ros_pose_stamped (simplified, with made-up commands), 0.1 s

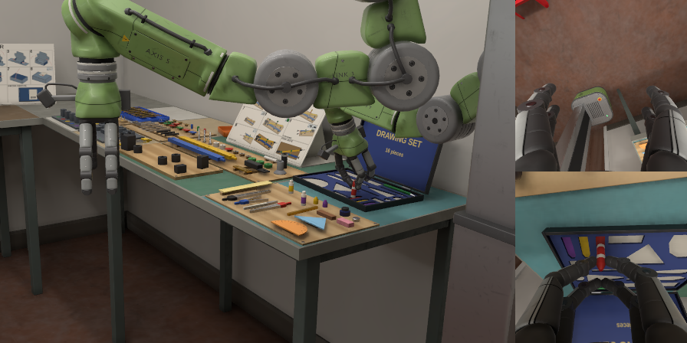R 525 -219 50, -1 -40 -91, 100 -2 0, 8, tips 18 -12 146, 18 12 146, -18 7 144, -18 -7 144. L 320 532 216, 0 0 -100, 92 -38 0, 126, tips 18 74 147, 18 -74 147, -18 -74 147, -18 74 147. Base. Camera -635 862 495, 80 -53 -26, -55 -84 3
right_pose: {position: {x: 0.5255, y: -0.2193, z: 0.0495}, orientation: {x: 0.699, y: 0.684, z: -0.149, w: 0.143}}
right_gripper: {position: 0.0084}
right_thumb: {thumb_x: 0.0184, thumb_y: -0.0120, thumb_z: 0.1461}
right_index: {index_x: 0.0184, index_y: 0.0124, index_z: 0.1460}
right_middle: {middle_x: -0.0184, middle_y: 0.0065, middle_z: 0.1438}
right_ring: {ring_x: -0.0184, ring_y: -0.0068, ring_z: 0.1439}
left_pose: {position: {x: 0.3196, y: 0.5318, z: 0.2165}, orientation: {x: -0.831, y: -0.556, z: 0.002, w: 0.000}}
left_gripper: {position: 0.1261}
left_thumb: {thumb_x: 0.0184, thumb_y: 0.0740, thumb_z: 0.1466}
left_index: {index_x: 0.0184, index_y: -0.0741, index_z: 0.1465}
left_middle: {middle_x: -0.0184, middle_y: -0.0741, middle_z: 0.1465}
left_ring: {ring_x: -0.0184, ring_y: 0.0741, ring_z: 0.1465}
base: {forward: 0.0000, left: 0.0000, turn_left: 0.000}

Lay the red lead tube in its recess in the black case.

right_pose: {position: {x: 0.5257, y: -0.2197, z: 0.0483}, orientation: {x: 0.709, y: 0.693, z: -0.091, w: 0.091}}
right_gripper: {position: 0.0000}
right_thumb: {thumb_x: 0.0184, thumb_y: -0.0064, thumb_z: 0.1438}
right_index: {index_x: 0.0184, index_y: 0.0042, index_z: 0.1428}
right_middle: {middle_x: -0.0184, middle_y: 0.0036, middle_z: 0.1426}
right_ring: {ring_x: -0.0184, ring_y: -0.0038, ring_z: 0.1427}
left_pose: {position: {x: 0.3196, y: 0.5315, z: 0.2166}, orientation: {x: -0.831, y: -0.556, z: 0.002, w: 0.000}}
